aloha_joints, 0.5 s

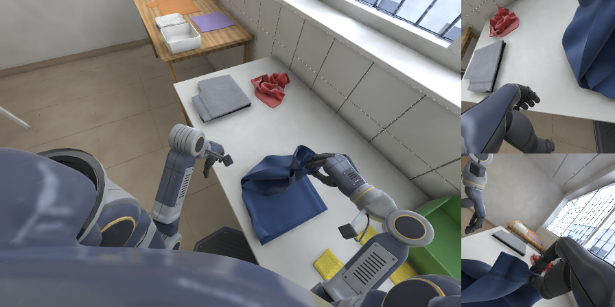R joints 31 -11 0 125 70 -82 -63, 393 -146 962, 46 43 -78, 57 54 63, 0, tips 16 34 123, 21 49 125, 8 50 126, -13 47 122, -28 49 109. L joints -14 0 9 125 2 -103 -5, 348 164 865, -25 5 -97, -95 19 26, 73, tips 15 -3 125, 21 -90 125, 4 -91 125, -13 -91 122, -28 -92 108. Torso joints 584. Base. Head 17 59. Camera 97 20 1430, 49 15 -86, 29 -96 0
[-0.246, 0.009, 0.151, 2.183, 0.034, -1.804, -0.084, 0.76, 0.015, -0.003, 0.125, 0.021, -0.090, 0.125, 0.004, -0.091, 0.125, -0.013, -0.091, 0.122, -0.028, -0.092, 0.108, 0.537, -0.191, -0.004, 2.179, 1.225, -1.424, -1.099, 0.00, 0.016, 0.034, 0.123, 0.021, 0.049, 0.125, 0.008, 0.050, 0.126, -0.013, 0.047, 0.122, -0.028, 0.049, 0.109, 0.584, 0.000, 0.000, 0.000, 0.295, 1.028]

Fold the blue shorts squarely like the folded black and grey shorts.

[-0.246, 0.009, 0.150, 2.182, 0.034, -1.804, -0.085, 0.76, 0.015, -0.003, 0.125, 0.021, -0.091, 0.125, 0.004, -0.091, 0.125, -0.012, -0.092, 0.122, -0.028, -0.093, 0.108, 0.666, -0.320, 0.188, 1.984, 1.534, -1.607, -1.475, 0.00, 0.019, 0.065, 0.110, 0.019, 0.030, 0.116, 0.005, 0.039, 0.120, -0.013, 0.047, 0.122, -0.028, 0.049, 0.109, 0.584, 0.000, 0.000, 0.000, 0.295, 1.028]
